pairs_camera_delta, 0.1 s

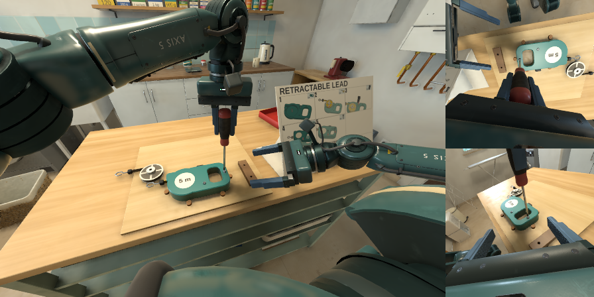R 91 48 402, -90 19 38, 20 -60 77, 110. L 5 -48 380, 0 79 62, -100 -6 7, 29. Base. Camera 394, 0 -78 -62

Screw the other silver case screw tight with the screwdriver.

R: position x=+0 y=+0 z=+0 | L: position x=-1 y=-3 z=-3 rotation rx=+0.0 ry=-14.8 rz=-11.3 grip=-28
